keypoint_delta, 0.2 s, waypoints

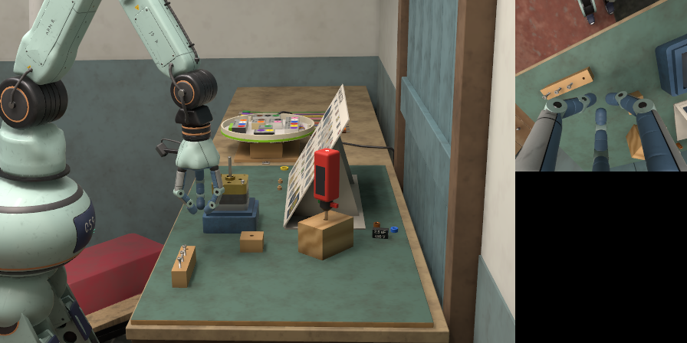R -134 559 1579, 1 100 0, 84 -1 54, 17, tips 0 -17 146, 15 8 146, -15 8 147. Base. Camera 693, -1 29 96, 100 2 0

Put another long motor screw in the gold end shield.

R472529443502499499494500495t500500500i500500500m501500499 B500501500
